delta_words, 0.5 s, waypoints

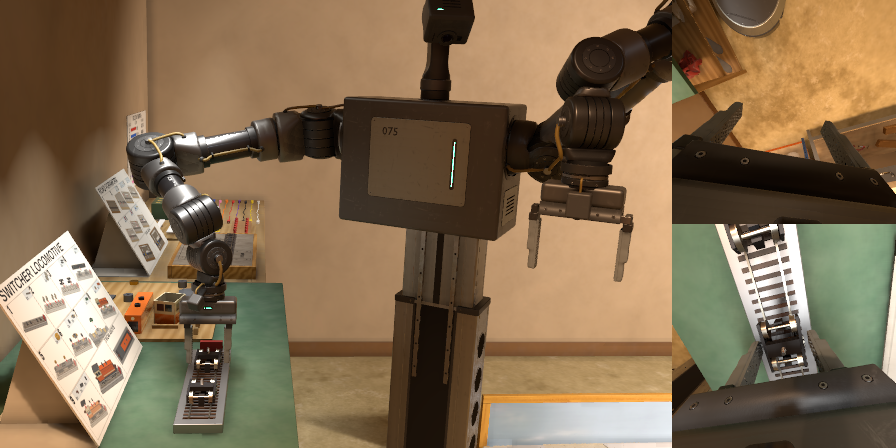R -236 564 1315, 1 100 -8, -99 0 -11, 63. L 362 256 981, 0 100 0, 89 0 -45, 110. Base. Camera 605, 1 21 98, 100 -4 0

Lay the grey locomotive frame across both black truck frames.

R left 17 up 40 away 27 tipaway 0 open 9 L right 0 tipaway 0 B500500500
